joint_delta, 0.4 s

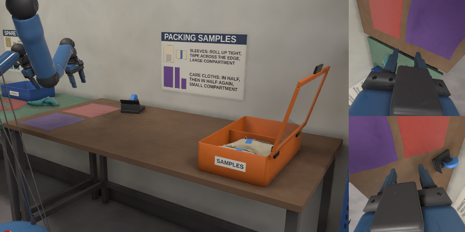R joints -31 24 97 -9 -107 -62, 545 27 207, 27 0 -96, 96 0 27, 60. L joints -6 -15 139 -3 -94 -85, 418 193 204, 51 0 -86, -86 0 -51, 45. Torso joints 766. Base. Camera -786 -1503 560, 80 53 -27, 55 -83 0

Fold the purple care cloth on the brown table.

R499500500500500500500 L501500500501500499500 B502511500
